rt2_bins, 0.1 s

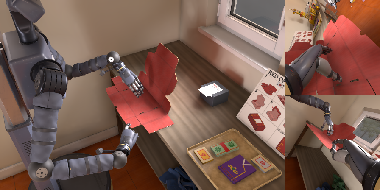R 351 -257 764, 40 49 -77, 52 57 63, 0, tips 33 78 95, 29 110 121, 5 40 64, -9 38 59, -22 37 55. L 512 35 807, 36 3 -93, -8 100 0, 96, tips 15 12 123, 21 -106 124, 4 -107 125, -13 -107 122, -28 -104 102. Base. Camera 25 -1161 1808, 32 71 -63, 89 -45 -5

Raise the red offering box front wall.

0 126 130 127 129 127 128 255 128 128 128 128 128 128 128 128 128 128 128 128 128 128 128 134 127 122 128 129 127 0 128 128 128 128 128 128 128 128 128 128 128 128 128 128 128 128 128 128
